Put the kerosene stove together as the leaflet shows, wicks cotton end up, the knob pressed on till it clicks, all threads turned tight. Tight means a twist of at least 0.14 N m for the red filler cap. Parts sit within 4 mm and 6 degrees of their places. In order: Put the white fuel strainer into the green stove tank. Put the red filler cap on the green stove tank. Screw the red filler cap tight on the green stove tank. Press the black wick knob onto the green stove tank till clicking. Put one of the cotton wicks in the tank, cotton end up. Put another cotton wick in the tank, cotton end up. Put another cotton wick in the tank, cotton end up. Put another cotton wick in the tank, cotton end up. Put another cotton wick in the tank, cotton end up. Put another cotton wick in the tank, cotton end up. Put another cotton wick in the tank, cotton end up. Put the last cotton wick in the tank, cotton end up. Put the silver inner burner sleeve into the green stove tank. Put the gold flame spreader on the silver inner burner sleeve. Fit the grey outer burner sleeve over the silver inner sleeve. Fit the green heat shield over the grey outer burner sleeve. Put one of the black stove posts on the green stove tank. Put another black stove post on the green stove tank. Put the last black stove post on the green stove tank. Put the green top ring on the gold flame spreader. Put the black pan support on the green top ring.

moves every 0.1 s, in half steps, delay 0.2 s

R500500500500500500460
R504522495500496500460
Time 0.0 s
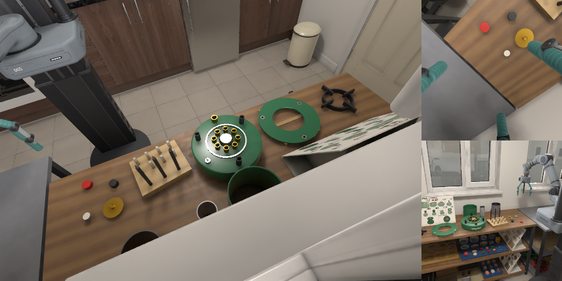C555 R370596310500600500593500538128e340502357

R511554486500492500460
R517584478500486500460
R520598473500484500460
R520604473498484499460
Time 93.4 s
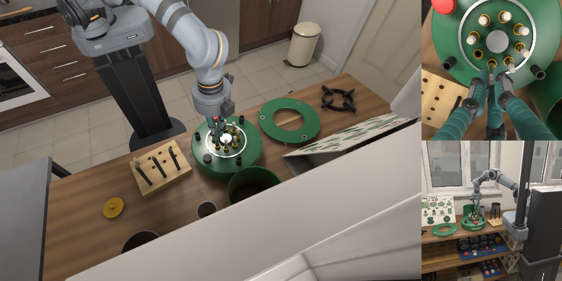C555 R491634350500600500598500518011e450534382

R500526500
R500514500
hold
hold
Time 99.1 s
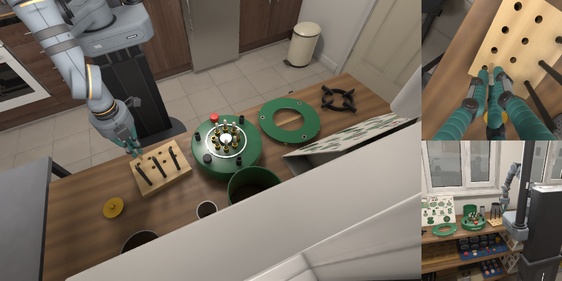C555 R424643345500600500598500518011e406520371

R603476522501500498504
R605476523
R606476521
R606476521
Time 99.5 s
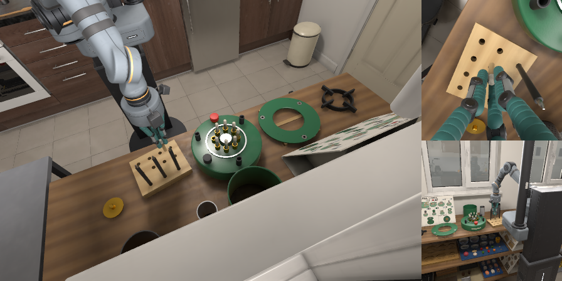C555 R447638349500600500598500518012e420520377

R603476522498500499500
R603476522
R599480521
R580496517
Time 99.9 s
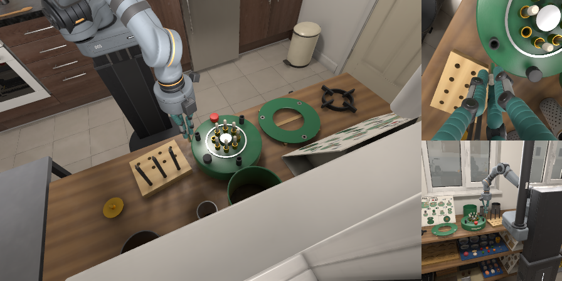C555 R470632354500600501598500518011e434521382

R554514510
R528514503
R507504500
hold
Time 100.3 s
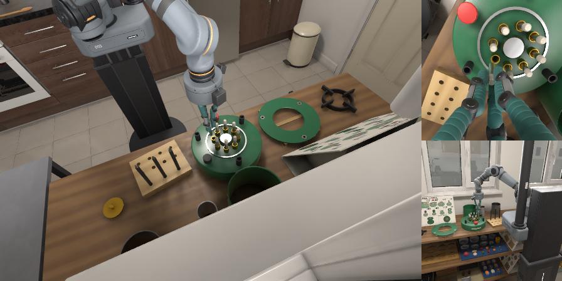C555 R487631357499600500598501518011e446527385

hold
R500512500
R501524498
R501532498
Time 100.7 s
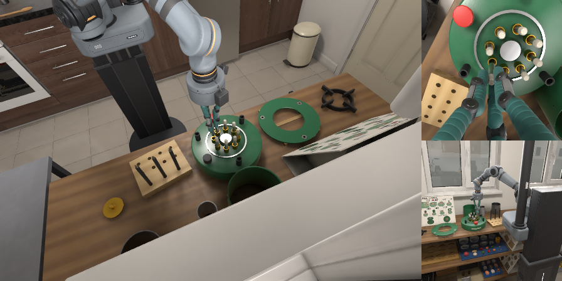C555 R488632358500600500598500518011e447527386

R500534500
R500532500
R500526500
R500514500
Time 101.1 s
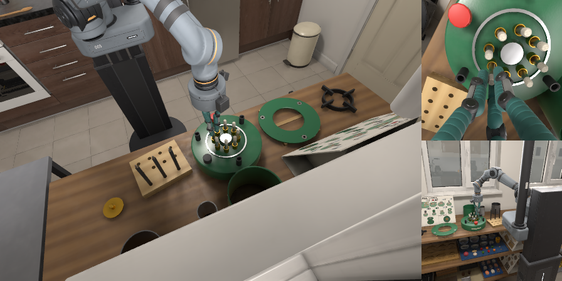C555 R488637357500600500598500518011e448531384

hold
hold
R500502500500500500540
R500502500502500501540
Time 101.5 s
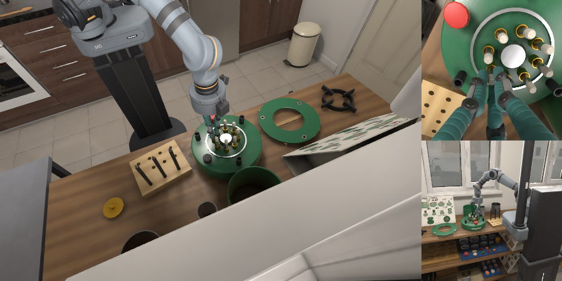C555 R488641357500600500598500518011e449533384

R500500500502500501540
R500500500500500500540
R499500502500500500540
R499500502500500500540
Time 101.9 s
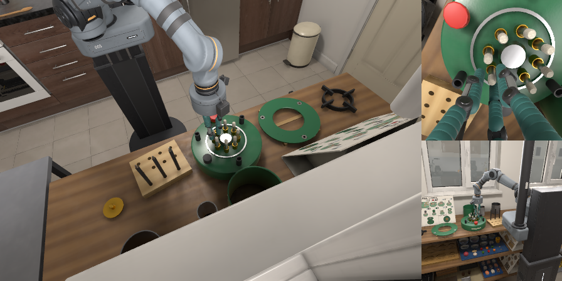C555 R488642357500600500598500518022e449533384

R500500500500500500539
hold
hold
hold
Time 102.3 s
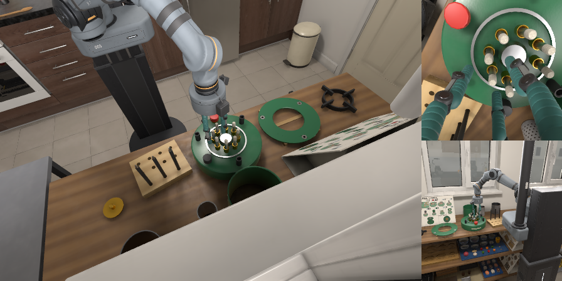C555 R488642358500600500598500518061e449533384

hold
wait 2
R500498500
R500480497
R498450496
